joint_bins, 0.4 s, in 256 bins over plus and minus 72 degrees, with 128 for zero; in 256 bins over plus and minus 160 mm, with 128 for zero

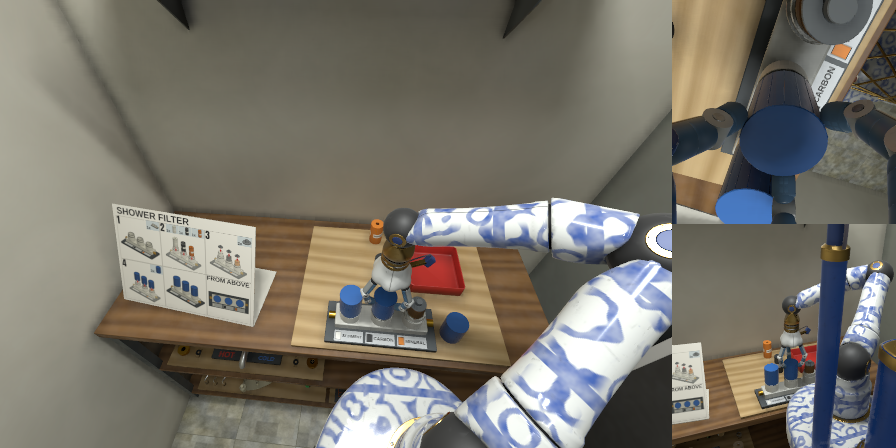R joints 54 55 83 130 -65 63 -102, 394 63 165, 0 1 -100, -99 16 0, 55, tips 0 -36 147, 31 18 147, -31 17 147. Torso joints 556. Base. Head 4 47. Camera 20 157 820, 68 5 -73, 8 -100 0

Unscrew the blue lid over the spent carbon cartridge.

128 116 125 127 139 120 179 125 128 123 128 134 131 128 123 131 128 128 128 128 128 128 128
